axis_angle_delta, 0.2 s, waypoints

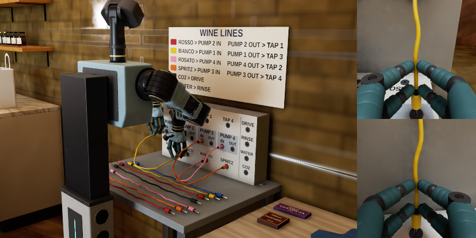R 462 105 58, 5 10 -99, -1 99 10, 1, tips 19 -9 132, 19 8 132, -19 9 131, -19 -10 132. L 464 267 149, 2 -1 -100, 2 100 0, 1, tips 19 7 132, 19 -10 132, -19 -10 132, -19 10 131. Base. Camera -872 -1325 663, 67 71 -21, 73 -68 1

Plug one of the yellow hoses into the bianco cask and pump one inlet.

right position: 1.2 0.0 -0.2; gripper: 0.0; thumb: -0.1 0.7 -0.3; index: 0.0 -1.0 -0.4; middle: 0.0 -0.9 -0.4; ring: 0.0 0.9 -0.4
left position: 1.2 0.0 -0.2; gripper: 0.0; thumb: 0.0 -0.8 -0.3; index: 0.0 1.1 -0.4; middle: 0.0 0.9 -0.4; ring: 0.0 -0.9 -0.4
base: 0.0 0.0 0.0
